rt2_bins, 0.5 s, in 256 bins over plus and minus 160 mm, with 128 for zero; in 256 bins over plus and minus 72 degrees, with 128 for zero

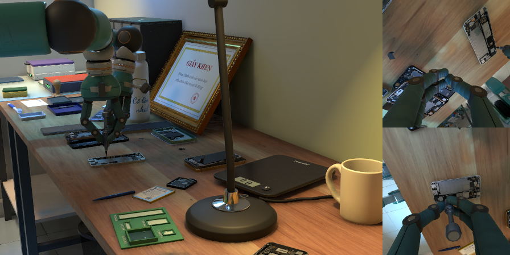R 516 -83 70, 0 0 -100, 97 -23 0, 3, tips 0 -9 145, 12 9 146, -12 13 145. L 580 45 55, -29 -12 -95, -70 -65 29, 0, tips 0 6 145, 12 -4 146, -12 -3 146. Base. Camera 172 -1256 391, 43 87 -25, 90 -45 -2

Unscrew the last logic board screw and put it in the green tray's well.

0 131 127 129 128 127 29 255 128 128 128 128 128 128 128 128 128 128 128 128 128 128 128 255 128 128 128 128 128 128 128 128 128 128 128 128
